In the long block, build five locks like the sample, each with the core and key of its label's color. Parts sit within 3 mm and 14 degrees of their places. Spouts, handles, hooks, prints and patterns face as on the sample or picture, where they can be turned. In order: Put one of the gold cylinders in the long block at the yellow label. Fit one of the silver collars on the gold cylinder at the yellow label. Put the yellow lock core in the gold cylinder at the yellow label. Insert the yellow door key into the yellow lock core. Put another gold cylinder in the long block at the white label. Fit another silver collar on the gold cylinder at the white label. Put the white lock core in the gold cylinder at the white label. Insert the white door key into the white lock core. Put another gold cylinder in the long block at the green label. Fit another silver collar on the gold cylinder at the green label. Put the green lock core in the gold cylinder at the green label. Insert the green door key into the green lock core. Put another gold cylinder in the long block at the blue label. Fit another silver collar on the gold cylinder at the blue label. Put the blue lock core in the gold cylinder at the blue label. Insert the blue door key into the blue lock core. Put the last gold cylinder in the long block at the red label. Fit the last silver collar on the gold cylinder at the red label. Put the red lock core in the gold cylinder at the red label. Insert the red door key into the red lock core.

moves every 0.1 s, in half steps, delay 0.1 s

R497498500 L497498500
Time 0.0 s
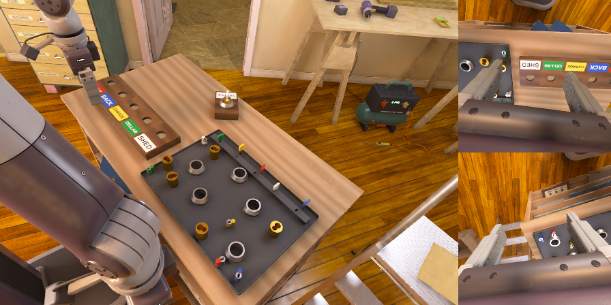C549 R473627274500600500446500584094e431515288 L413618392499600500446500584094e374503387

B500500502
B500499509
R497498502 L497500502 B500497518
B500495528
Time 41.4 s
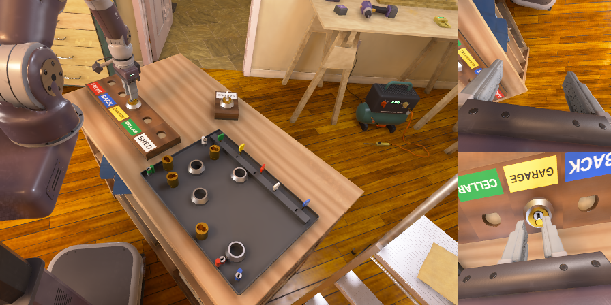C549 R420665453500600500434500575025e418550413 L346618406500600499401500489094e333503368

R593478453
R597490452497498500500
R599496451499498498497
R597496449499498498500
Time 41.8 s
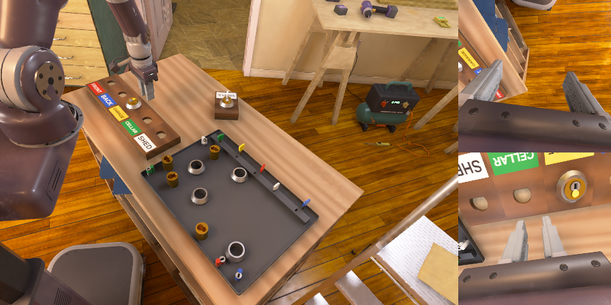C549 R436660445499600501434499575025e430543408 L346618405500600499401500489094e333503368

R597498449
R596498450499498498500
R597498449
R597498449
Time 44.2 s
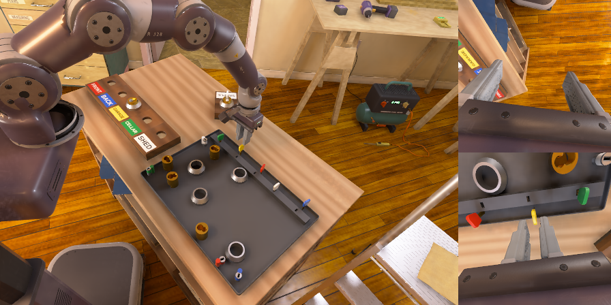C549 R521670404500600500431500572019e480562381 L346618405500600499401500489094e333503368

R498536497
R498534497
R499524498
R499512498
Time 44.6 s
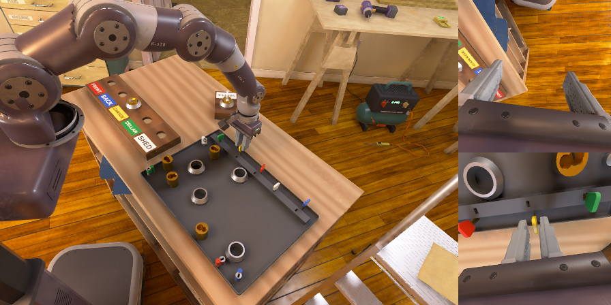C549 R521678404500600499431500572019e481568381 L346618405500600499401500489094e333503368

hold
hold
R498496497500500500481
hold
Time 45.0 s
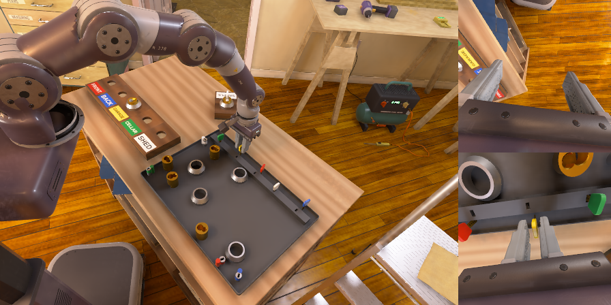C549 R521679404500600500431500572019e481570381 L346618405500600499401500489094e333503368

hold
hold
hold
hold
R499484498
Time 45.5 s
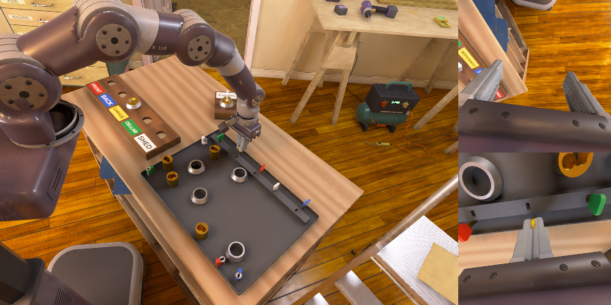C549 R521679404500600499431500572005e481570381 L346618405500600499401500489094e333503368

R499466498
R497442500
R490424500
R476410508
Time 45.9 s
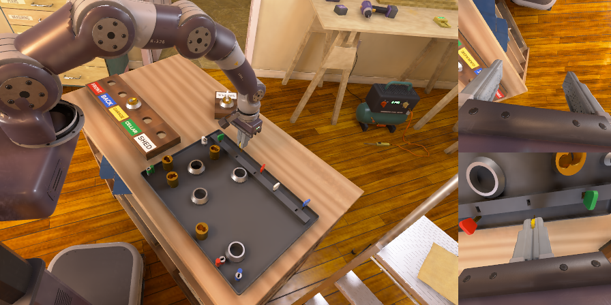C549 R521673404500600500431501572005e480564381 L346618405500600499401500489094e333503368

R458408518
R435424528
R417444537501502502500
R404466542
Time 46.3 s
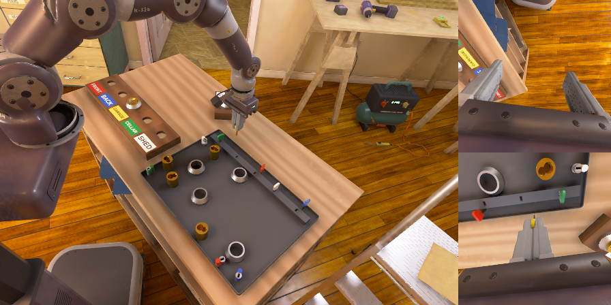C549 R513656408501600500431501572005e474547382 L346618405500600499401500489094e333503368

R400480545
R399492546
R399496546
R396498546500502503500
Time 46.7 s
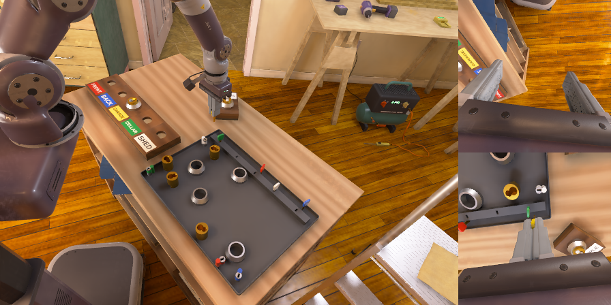C549 R493651417501600500432501573005e462538388 L346618405500600499401500489094e333503368

R396498546
R396500546
R397500547
R399498546
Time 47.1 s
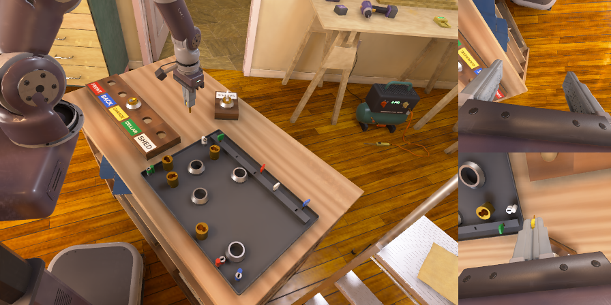C549 R472651427500600500432501574005e450536395 L346618405500600499401500489094e333503368

R398498544
R398498544500502500500
R396498548
R397500547
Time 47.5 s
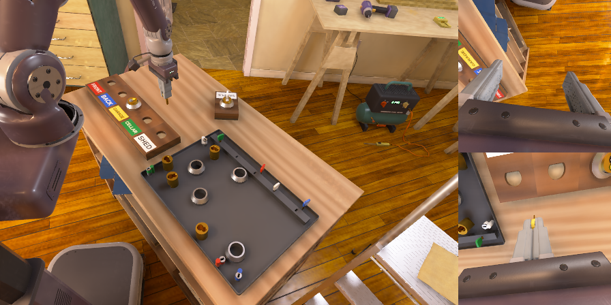C549 R452651437501600499433501574005e437535402 L346618405500600499401500489094e333503368

R399500546
R402504544
R407510540
R419524536501502502500
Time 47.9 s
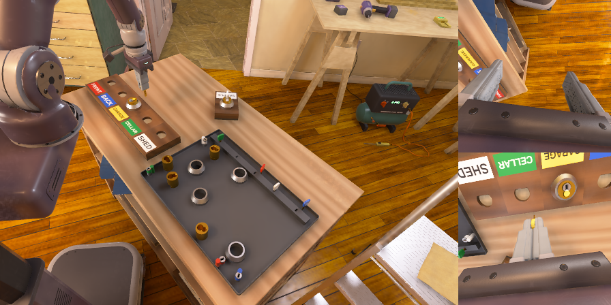C549 R431652447501600499433501574005e424538407 L346618405500600499401500489094e333503368

R432536530
R458538520
R479532509
R491520502501500502500
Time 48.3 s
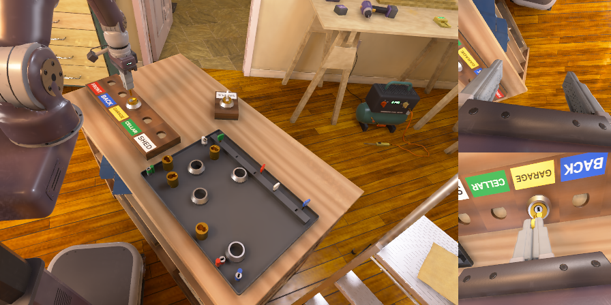C549 R418658453501600499434501575005e416545411 L346618405500600499401500489094e333503368

hold
hold
hold
hold
